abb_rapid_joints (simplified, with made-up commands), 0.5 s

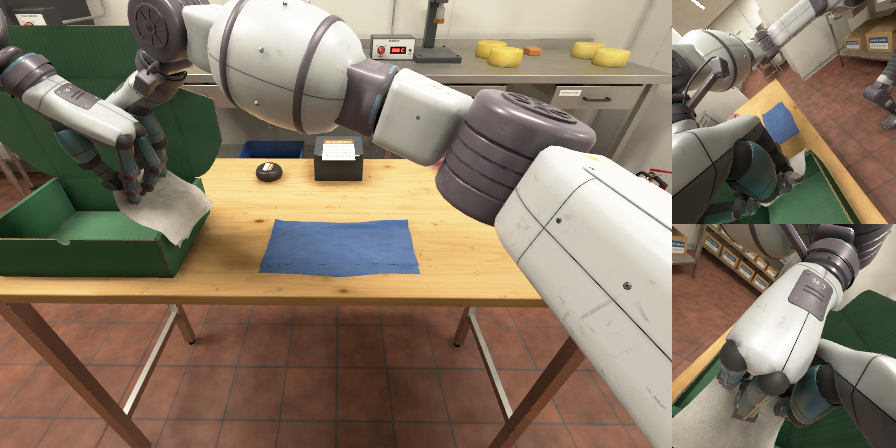R joints 125 0 -75 70 86 -65 -15, 790 329 141, 13 0 -99, 15 99 2, 0, tips 22 45 154, 30 62 155, 5 60 153. L joints 116 64 -64 97 117 -84 -57, 706 323 142, 8 0 -100, 0 100 0, 0, tips 18 -47 153, 30 -63 155, 5 -63 154. Torso joints 290. Base. Head 0 37. Camera 262 0 413, 80 0 -60, 0 -100 0
T_ROB_R: MoveAbsJ [125.1,0.1,-75.2,69.7,86.3,-64.7,-15.2], v10, fine, tool0;
T_ROB_R: g_MoveTo 0.0;
T_ROB_R: Set_thumb [21.9,45.1,154.1];
T_ROB_R: Set_index [29.7,62.4,154.8];
T_ROB_R: Set_middle [4.8,60.0,153.2];
T_ROB_L: MoveAbsJ [115.8,64.5,-63.7,97.4,116.6,-83.6,-57.0], v10, fine, tool0;
T_ROB_L: g_MoveTo 0.0;
T_ROB_L: Set_thumb [17.8,-46.6,153.5];
T_ROB_L: Set_index [29.9,-62.9,155.0];
T_ROB_L: Set_middle [5.5,-63.5,154.3];
Set_torso [289.8];
Set_base [0.0,0.0,0.0];
Set_head [0.0,37.2];

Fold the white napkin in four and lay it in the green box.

T_ROB_R: MoveAbsJ [125.0,-0.2,-75.2,69.5,86.1,-64.5,-15.1], v10, fine, tool0;
T_ROB_R: Set_thumb [25.8,82.4,138.4];
T_ROB_R: Set_index [28.3,38.7,144.0];
T_ROB_R: Set_middle [6.3,52.3,148.9];
T_ROB_L: MoveAbsJ [115.6,64.6,-63.6,97.3,116.6,-83.7,-57.2], v10, fine, tool0;
T_ROB_L: Set_thumb [25.0,-82.7,137.9];
T_ROB_L: Set_index [28.2,-39.0,144.2];
T_ROB_L: Set_middle [6.7,-52.4,148.6];
